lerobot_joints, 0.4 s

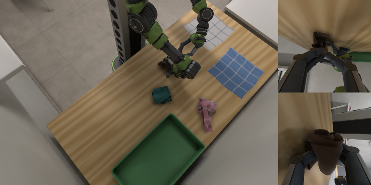R joints -15 13 51 9 -84 -156, 321 -81 819, -86 17 -47, -46 10 88, 8, tips 0 -9 141, 12 16 146, -12 17 146. L joints -9 -16 86 71 -41 154, 358 -2 867, -13 -78 -61, 99 -17 0, 4, tips 0 11 146, 12 -10 146, -12 -10 147. Torso joints 784. Base. Camera 587 -572 1750, -24 23 -94, 68 73 1
{"right_j1.pos": -15.1, "right_j2.pos": 13.3, "right_j3.pos": 50.8, "right_j4.pos": 9.4, "right_j5.pos": -84.0, "right_j6.pos": -155.9, "right_grip.pos": 7, "right_thumb_x.pos": 0.0, "right_thumb_y.pos": -9.2, "right_thumb_z.pos": 141.2, "right_index_x.pos": 11.5, "right_index_y.pos": 15.8, "right_index_z.pos": 146.0, "right_middle_x.pos": -11.5, "right_middle_y.pos": 16.8, "right_middle_z.pos": 146.3, "left_j1.pos": -8.7, "left_j2.pos": -16.4, "left_j3.pos": 86.3, "left_j4.pos": 70.8, "left_j5.pos": -41.1, "left_j6.pos": 154.2, "left_grip.pos": 3, "left_thumb_x.pos": 0.0, "left_thumb_y.pos": 11.0, "left_thumb_z.pos": 145.7, "left_index_x.pos": 11.5, "left_index_y.pos": -10.1, "left_index_z.pos": 146.5, "left_middle_x.pos": -11.5, "left_middle_y.pos": -9.7, "left_middle_z.pos": 146.7, "t1.pos": 784.2, "forward.pos": 0.0, "left.pos": 0.0, "turn_left.pos": 0.0}

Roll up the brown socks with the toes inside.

{"right_j1.pos": -15.0, "right_j2.pos": 13.3, "right_j3.pos": 50.7, "right_j4.pos": 9.4, "right_j5.pos": -84.0, "right_j6.pos": -156.0, "right_grip.pos": 0, "right_thumb_x.pos": 0.0, "right_thumb_y.pos": 7.1, "right_thumb_z.pos": 133.1, "right_index_x.pos": 11.5, "right_index_y.pos": -1.8, "right_index_z.pos": 138.3, "right_middle_x.pos": -11.5, "right_middle_y.pos": -2.3, "right_middle_z.pos": 138.2, "left_j1.pos": -10.9, "left_j2.pos": -16.5, "left_j3.pos": 86.4, "left_j4.pos": 70.8, "left_j5.pos": -39.1, "left_j6.pos": 155.1, "left_grip.pos": 3, "left_thumb_x.pos": 0.0, "left_thumb_y.pos": 11.5, "left_thumb_z.pos": 146.1, "left_index_x.pos": 11.5, "left_index_y.pos": -10.1, "left_index_z.pos": 146.5, "left_middle_x.pos": -11.5, "left_middle_y.pos": -10.0, "left_middle_z.pos": 146.8, "t1.pos": 784.2, "forward.pos": -0.1, "left.pos": -0.2, "turn_left.pos": 0.0}
